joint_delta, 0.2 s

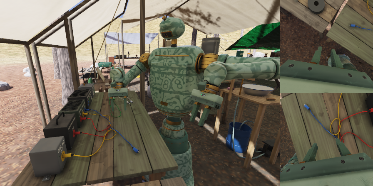R joints 48 27 -41 116 96 -124 51, 468 -98 127, 24 31 -92, 77 -64 -2, 61. L joints 119 86 -116 137 97 -81 63, 396 325 176, 39 -10 -92, -25 -97 0, 31. Torso joints 339. Base. Camera 918 512 447, -69 -67 -29, -70 72 -1

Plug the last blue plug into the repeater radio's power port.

R514397482394454523379491 L500501500500500501499500 B500500500
